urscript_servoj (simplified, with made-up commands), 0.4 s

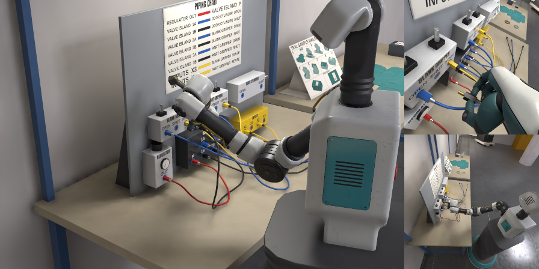R joints 34 24 89 -16 -109 91, 504 -490 239, 31 -1 -95, -23 -97 -6, 3, tips 19 34 106, 18 58 107, 7 46 62, -10 43 56, -22 42 50. Torso joints 415. Base. Camera -35 1102 963, 28 -87 -40, -95 -30 -1
servoj([0.5954, 0.4204, 1.5576, -0.2706, -1.9102, 1.5909])
rq_move(248)
set_thumb([0.019, 0.034, 0.106])
set_index([0.018, 0.058, 0.107])
set_middle([0.007, 0.046, 0.062])
set_ring([-0.010, 0.043, 0.056])
set_little([-0.022, 0.042, 0.050])
set_torso([0.415])
set_base([0.000, 0.000, 0.0000])

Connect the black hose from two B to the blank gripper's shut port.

servoj([0.7011, 0.3985, 1.2770, -0.3343, -1.7859, 1.6776])
rq_move(255)
set_thumb([0.020, 0.046, 0.099])
set_index([0.020, 0.048, 0.102])
set_little([-0.021, 0.041, 0.050])
set_base([0.000, 0.000, 0.0001])
